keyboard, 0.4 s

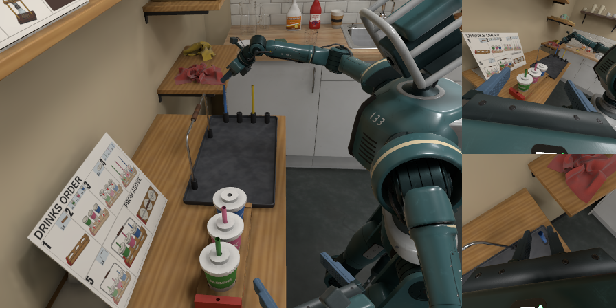R -51 613 1448, -61 72 33, 47 0 88, 32. L 75 497 383, -37 16 91, 92 0 38, 110. Base. Camera 827, -3 57 82, 100 5 0

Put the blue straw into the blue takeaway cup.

R> a1 f3 w1
